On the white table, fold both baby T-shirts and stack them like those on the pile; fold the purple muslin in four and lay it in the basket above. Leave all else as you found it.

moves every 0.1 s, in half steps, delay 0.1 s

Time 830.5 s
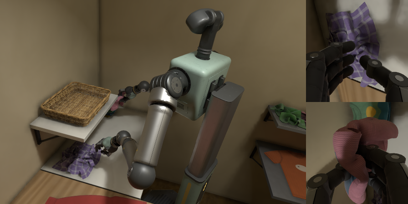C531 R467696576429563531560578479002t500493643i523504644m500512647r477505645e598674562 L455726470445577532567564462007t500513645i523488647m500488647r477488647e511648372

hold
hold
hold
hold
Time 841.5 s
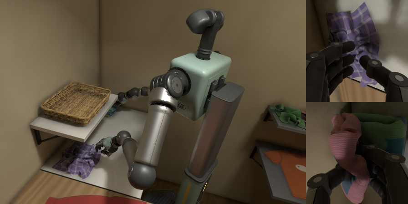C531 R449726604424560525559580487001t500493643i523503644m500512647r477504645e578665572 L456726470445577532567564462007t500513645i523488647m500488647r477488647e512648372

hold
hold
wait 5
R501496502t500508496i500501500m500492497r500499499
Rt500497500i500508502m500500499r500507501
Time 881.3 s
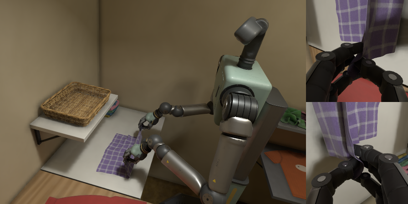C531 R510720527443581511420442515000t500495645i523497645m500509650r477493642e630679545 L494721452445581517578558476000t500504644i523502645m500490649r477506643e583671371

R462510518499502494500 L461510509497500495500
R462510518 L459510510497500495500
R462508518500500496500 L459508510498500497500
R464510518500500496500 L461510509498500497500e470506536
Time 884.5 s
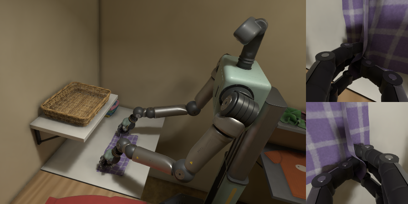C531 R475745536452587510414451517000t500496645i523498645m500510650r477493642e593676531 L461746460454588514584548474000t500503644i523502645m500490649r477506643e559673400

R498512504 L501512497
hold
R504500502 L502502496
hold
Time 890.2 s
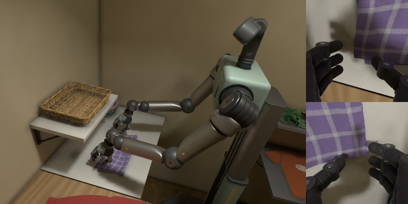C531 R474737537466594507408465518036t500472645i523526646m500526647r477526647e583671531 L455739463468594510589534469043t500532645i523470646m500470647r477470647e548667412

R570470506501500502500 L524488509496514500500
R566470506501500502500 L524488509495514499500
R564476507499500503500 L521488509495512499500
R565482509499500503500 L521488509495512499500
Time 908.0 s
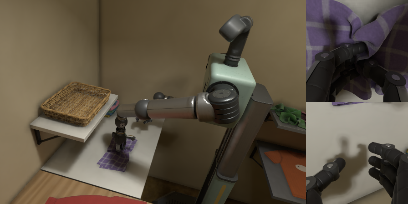C531 R510723549459591508411458517036t500472645i523526646m500526647r477526647e623680527 L479750497500600500480500402000t500508645i523503643m500490648r477502644e510631448

L502478496
L502476496
L505478497m500515494
L503476498500498500500
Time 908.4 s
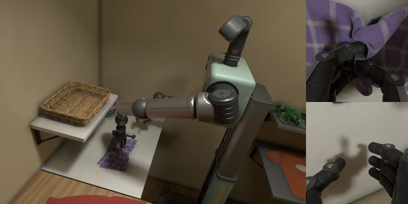C531 R510723549459591508411458517036t500472645i523526646m500526647r477526647e623680527 L480746497500600500480500402000t500507644i523504643m500490648r477503644e507628445

L502476496
L502478496
L503478498
L503476498
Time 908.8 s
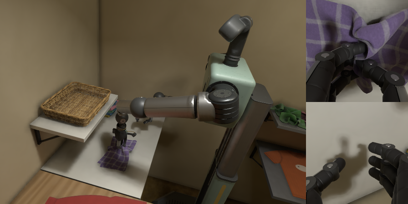C531 R510723549459591508411458517036t500472645i523526646m500526647r477526647e623680527 L480742497500600500481500402000t500507644i523504643m500490648r477503643e505625443

L503478498
L503478498
L503478498
L501478497
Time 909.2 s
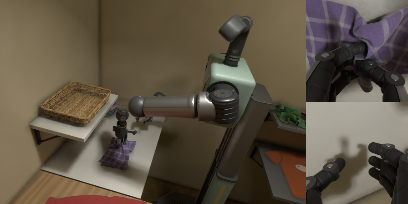C531 R510723549459591508411458517036t500472645i523526646m500526647r477526647e623680527 L480737497500600500481500402000t500507644i523504643m500490648r477503643e503622441

L502478496
L503486498
hold
L502498499
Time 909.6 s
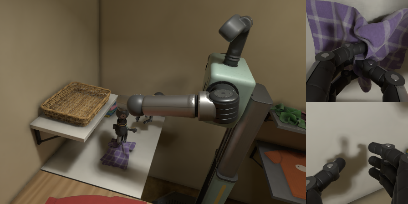C531 R510723549459591508411458517036t500472645i523526646m500526647r477526647e623680527 L480733497500600500481500402000t500507644i523504643m500490648r477503643e502620439

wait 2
Li500494501r500494501
hold
Li500494501r500494501
Li500493502r500493502
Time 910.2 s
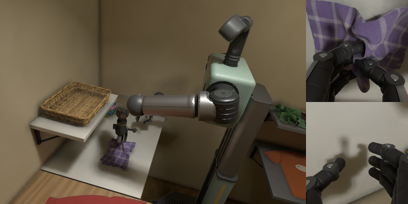C531 R510723549459591508411458517036t500472645i523526646m500526647r477526647e623680527 L480733497500600500481500402000t500506644i523501644m500489648r477499644e502620439

Li500493502r500493502
Li500493502r500493502
Li500494502r500495501
hold
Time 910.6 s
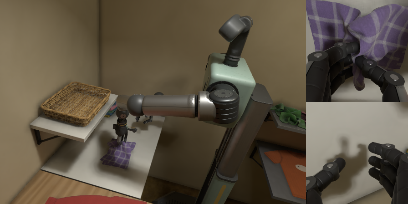C531 R510723549459591508411458517036t500472645i523526646m500526647r477526647e623680527 L480733497500600500481500402000t500506644i523493646m500489648r477492646e502620439

hold
hold
L503486498i500499500
L505472497501502502500
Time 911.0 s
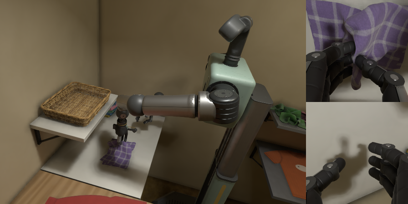C531 R510723549459591508411458517036t500472645i523526646m500526647r477526647e623680527 L480733497500600500481500402000t500506644i523490647m500489648r477489647e502620439

L505464497
L507466496
L505468497500502500500e493476495
L505466497
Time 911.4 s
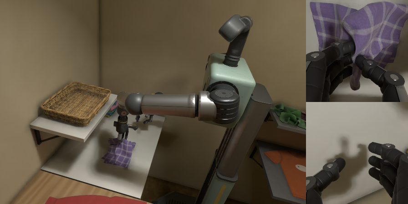C531 R510723549459591508411458517036t500472645i523526646m500526647r477526647e623680527 L481727497499600500480500402000t500506644i523489647m500489648r477489647e500616436

L505466497
L505466497501502502500
L507468496
L505466497
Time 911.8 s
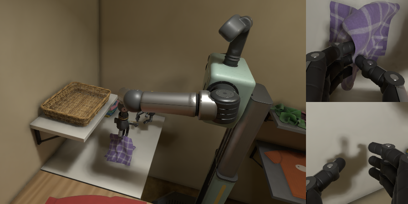C531 R510723549459591508411458517036t500472645i523526646m500526647r477526647e623680527 L482720496499600501479500402000t500506644i523489647m500489648r477489647e498611434

L505468497500502500500
L505468497
L506466499499502503500
L506466499
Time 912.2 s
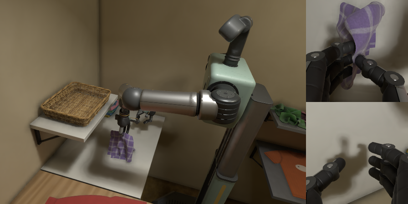C531 R510723549459591508411458517036t500472645i523526646m500526647r477526647e623680527 L483714496498600501477501403000t500506644i523489647m500489648r477489647e497607432

L505466497
L505468497500502500500
L507468496
L505470497
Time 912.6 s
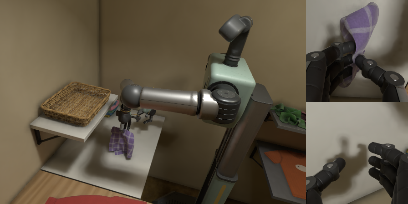C531 R510723549459591508411458517036t500472645i523526646m500526647r477526647e623680527 L484707496497600501476500403000t500506644i523489647m500489648r477489647e496603430

L503478498
hold
hold
L502500499501502502500
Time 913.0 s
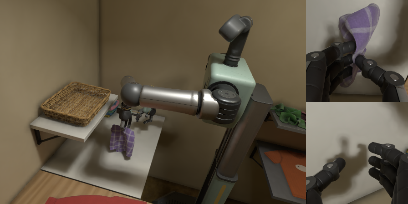C531 R510723549459591508411458517036t500472645i523526646m500526647r477526647e623680527 L484702496497600501476500403000t500506644i523489647m500489648r477489647e496601429

hold
L502498496500500500500
Le500494504
L502498499
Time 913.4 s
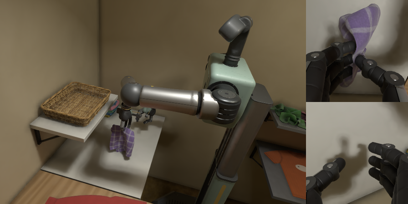C531 R510723549459591508411458517036t500472645i523526646m500526647r477526647e623680527 L484703496497600501475500403000t500506644i523489647m500489648r477489647e496601429

hold
hold
hold
hold
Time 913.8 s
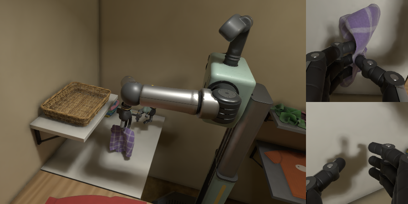C531 R510723549459591508411458517036t500472645i523526646m500526647r477526647e623680527 L484703496497600501476500403000t500506644i523489647m500489648r477489647e496600429

hold
hold
hold
hold
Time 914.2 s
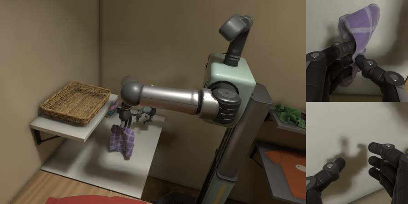C531 R510723549459591508411458517036t500472645i523526646m500526647r477526647e623680527 L484703496497600501475500403000t500506644i523489647m500489648r477489647e496600429

hold
hold
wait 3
L502490496500512504500
L503482494498522508500
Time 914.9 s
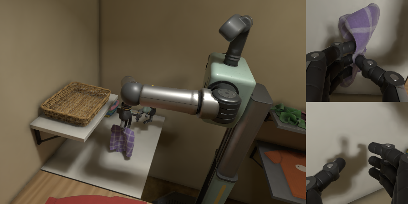C531 R510723549459591508411458517036t500472645i523526646m500526647r477526647e623680527 L484703496497600501476500403000t500506644i523489647m500489648r477489647e496600429

L502478492496528509500
L503478494498528508500
L501478495498528508500
L502478492498526508500
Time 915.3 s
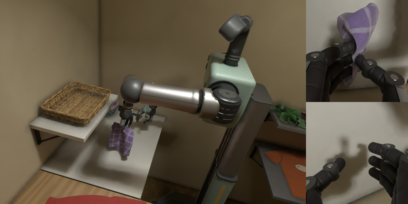C531 R510723549459591508411458517036t500472645i523526646m500526647r477526647e623680527 L484699495491600501458497409000t500506644i523489647m500489648r477489647e495596428

L502478492498526508500
L503478494498528508500
L503480494496528509500
L501478495496528509500
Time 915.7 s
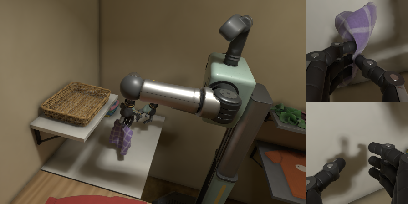C531 R510723549459591508411458517036t500472645i523526646m500526647r477526647e623680527 L484694493485599501441492420000t500506644i523489647m500489648r477489647e495592426

L501478495498528508500e501472495
L500478493498526508500
L502478492498526508500
L502478492498528508500
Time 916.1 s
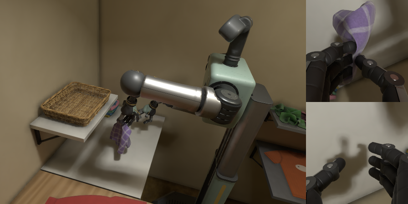C531 R510723549459591508411459517036t500472645i523526646m500526647r477526647e623680527 L484690492479598503426486434000t500506644i523489647m500489648r477489647e495586425

L502480492498528508500
L503478494496526509500
L500470493494524513500
L499462491493522516500
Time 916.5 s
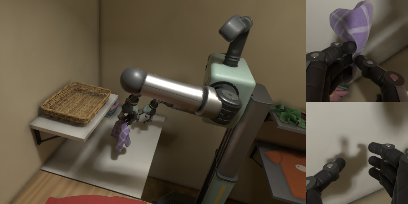C531 R510723549459591508411458517036t500472645i523526646m500526647r477526647e623680527 L484686491474596506415480450000t500506644i523489647m500489649r477489647e496582423

L500460493492522518500
L500458493492520518500
L498458492492520518500
L498460492492522518500
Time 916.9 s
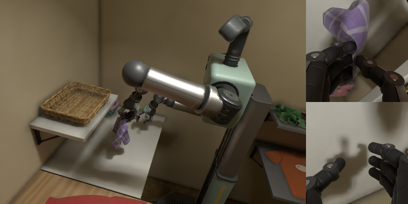C531 R510723549459591508411458517036t500472645i523526646m500526647r477526647e623680527 L483677490462592506412466466000t500506644i523489647m500489649r477489647e497575423

L499460491492522518500e512462509
L499458491492520518500e518448511
L499458491491520517500e521444513
L499460491489520518500e519452510
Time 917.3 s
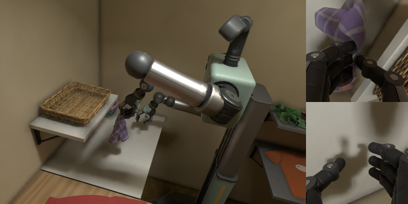C531 R510723549459591508411458517036t500472645i523526646m500526647r477526647e623680527 L482668488451587508413453483000t500506644i523489647m500489649r477489647e500566424

L499458491490522519500e516464504
L499460491492522518500e513470495
L497460490492520518500
L497460490492520518500
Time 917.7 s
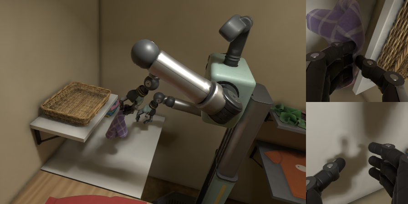C531 R510723549459591508411458517036t500472645i523526646m500526647r477526647e623680527 L481660487441580511419441500000t500506644i523489647m500489649r477489647e504557425

L499460491491520517500
L498458492493520516500
L495456496497512515500
L492454498501504513500e523462500
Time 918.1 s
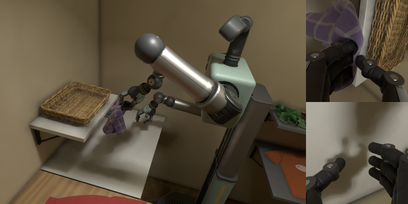C531 R510723549459591508411458517036t500472645i523526646m500526647r477526647e623680527 L480651485434573516429432516000t500505644i523489647m500489649r477489647e506551423

L491452501503500512500e535450508
L490450503502500511500e532458503
L493452504502500511500e520472495
L490452503503500510500e516478491
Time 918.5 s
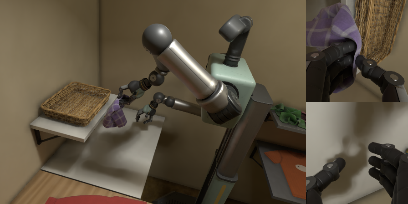C531 R510723549459591508411458517036t500472645i523526646m500526647r477526647e623680527 L478641485428567518436425516000t500505644i523489647m500489649r477489647e512542423

L488454500503500510500
L488452500504500511500
L491452501504500511500
L492452502503500512500e528470500
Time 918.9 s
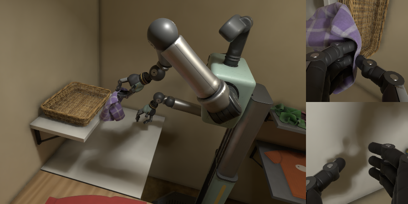C531 R510723549459591508411458517036t500472645i523526646m500526647r477526647e623680527 L475631486423560520441420515000t500505644i523489647m500489649r477489647e516537421

L492452502502500511500e538460506
L492454502502500511500e531468501
L497470502
hold
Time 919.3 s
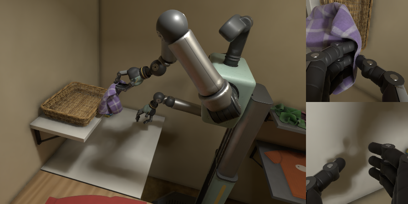C531 R510723549459591508411458517036t500472645i523526646m500526647r477526647e623680527 L472621487418554521448416513000t500505644i523489647m500489649r477489647e522530421

hold
hold
hold
hold
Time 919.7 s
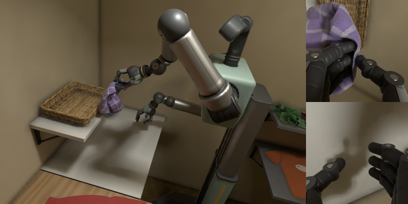C531 R510723549459591508411459517036t500472645i523526646m500526647r477526647e623680527 L472620487418553521449415513000t500505644i523489647m500489649r477489647e523530421

hold
hold
hold
hold
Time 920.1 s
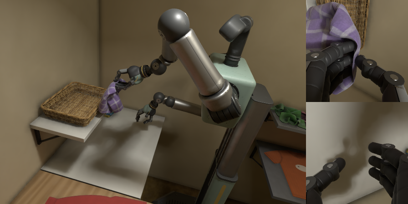C531 R510723549459591508411458517036t500472645i523526646m500526647r477526647e623680527 L472620487418553521449415513000t500505644i523489647m500489649r477489647e523530421

hold
hold
hold
hold
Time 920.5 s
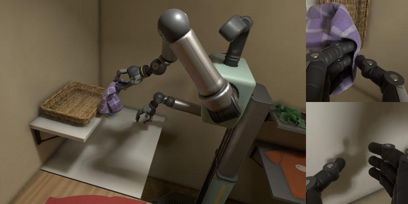C531 R510723549459591508411458517036t500472645i523526646m500526647r477526647e623680527 L472620487418553521449415513000t500505644i523489647m500489649r477489647e523530421

hold
hold
hold
hold
